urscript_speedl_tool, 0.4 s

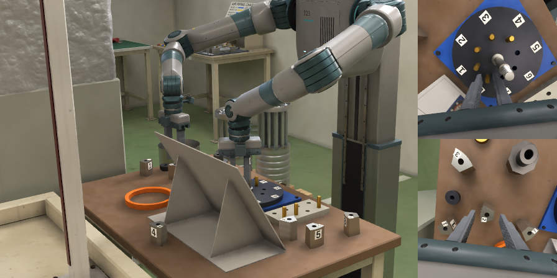R -138 646 2006, 0 100 0, 61 0 -79, 60. L 78 675 1757, 0 100 0, 100 0 2, 26. Base. Camera 725, -1 28 96, 100 3 0

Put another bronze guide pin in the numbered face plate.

speedl(in_tool([0.000, 0.000, 0.000, 0.00, 0.00, 0.00]), a=5) # right
rq_move(135) # right
speedl(in_tool([-0.025, 0.016, -0.085, 0.00, 0.00, 0.00]), a=5) # left
rq_move(203) # left
set_base([0.000, 0.000, 0.000])
